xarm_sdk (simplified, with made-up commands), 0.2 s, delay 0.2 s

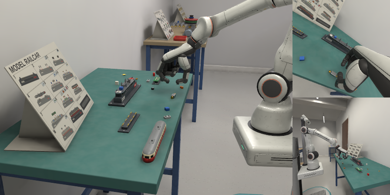R 452 -174 62, 1 0 -100, 97 -26 1, 14, tips 24 41 155, 24 91 156, 9 62 105, -14 57 94, -31 56 85. Base. Camera 486 1193 485, 6 -94 -34, -100 -6 0
arm.set_servo_cartesian([451.6, -174.2, 62.3, 179.2, -0.2, 74.9])
arm.set_gripper_position(87)
arm.move_thumb(24.0, 41.4, 154.6)
arm.move_index(24.5, 91.2, 156.4)
arm.move_middle(9.3, 62.0, 105.1)
arm.move_ring(-14.1, 57.2, 93.8)
arm.move_little(-30.6, 55.9, 84.7)
base.move(0.0, 0.0, 0.0)

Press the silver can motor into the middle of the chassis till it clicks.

arm.set_servo_cartesian([442.1, -177.5, 46.9, 180.1, 0.1, 74.6])
arm.set_gripper_position(85)
arm.move_thumb(24.1, 42.0, 154.6)
arm.move_index(24.2, 90.7, 156.4)
arm.move_middle(9.3, 62.0, 105.3)
arm.move_ring(-14.1, 57.3, 93.1)
arm.move_little(-30.0, 55.9, 84.0)
base.move(-0.1, 0.0, 0.0)
